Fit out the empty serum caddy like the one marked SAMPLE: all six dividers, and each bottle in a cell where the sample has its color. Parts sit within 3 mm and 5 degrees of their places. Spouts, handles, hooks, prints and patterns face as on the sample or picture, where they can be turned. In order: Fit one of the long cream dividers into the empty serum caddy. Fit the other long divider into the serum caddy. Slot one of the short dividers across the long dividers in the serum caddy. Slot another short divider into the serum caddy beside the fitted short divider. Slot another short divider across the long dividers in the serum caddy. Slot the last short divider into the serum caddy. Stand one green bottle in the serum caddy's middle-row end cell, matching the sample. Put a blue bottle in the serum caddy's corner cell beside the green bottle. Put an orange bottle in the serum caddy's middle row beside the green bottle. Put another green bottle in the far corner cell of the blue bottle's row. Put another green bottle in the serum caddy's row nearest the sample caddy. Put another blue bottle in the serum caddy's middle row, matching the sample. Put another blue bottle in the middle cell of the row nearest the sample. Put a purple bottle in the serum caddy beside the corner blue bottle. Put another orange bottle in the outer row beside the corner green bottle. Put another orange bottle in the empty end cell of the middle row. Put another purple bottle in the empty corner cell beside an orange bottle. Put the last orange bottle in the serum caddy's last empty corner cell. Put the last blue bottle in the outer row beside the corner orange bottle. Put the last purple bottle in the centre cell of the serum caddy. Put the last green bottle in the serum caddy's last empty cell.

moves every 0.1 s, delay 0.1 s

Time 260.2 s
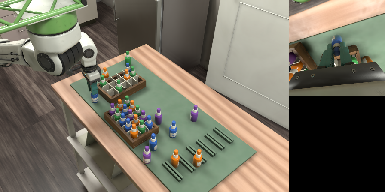C543 R442730509500600500446500584019e364659484

hold
hold
R500493500
R500486500500502500500
R501481500500507500500
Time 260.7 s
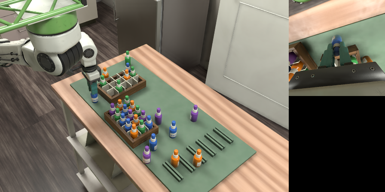C543 R442729509500600500446500584018e364659484

R501479500500513500500
R501478501500520500500
R502479501500527500500
R503479502500535500500
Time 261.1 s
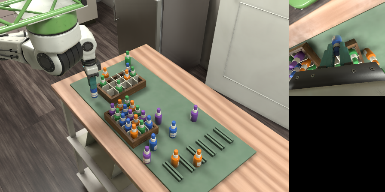C543 R443721509500600500463500593018e363652487

R504479502500541500500
R504479503500544500500
R505480504500544500500
R507480504500545500500
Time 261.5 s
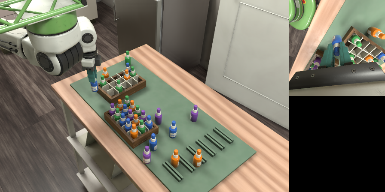C543 R444712510500600500519500598018e364641493

R508481505500545500500
R509482506500545500500
R510483508500545500500
R513486509500545500500e513483515
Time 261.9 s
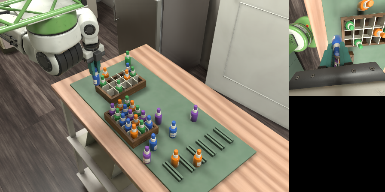C543 R447704512500600500575500566018e367631498

R515489510500545500500
R516493511500545500500
R516497512500544500500
R517500512500542500500
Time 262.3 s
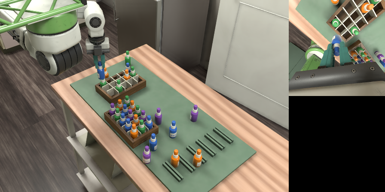C543 R453699516500600500600500506018e373626504

R518501512500539500500
R517503512500533499500e513522510
R516505511500526499500e511527508
R513508509500518500500
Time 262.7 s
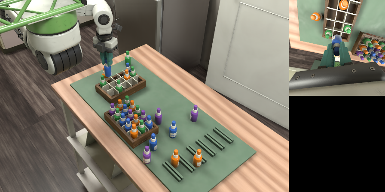C543 R461700522500600500587500451018e380629510

R510509507501511501500
R505506503501505500500
hold
hold
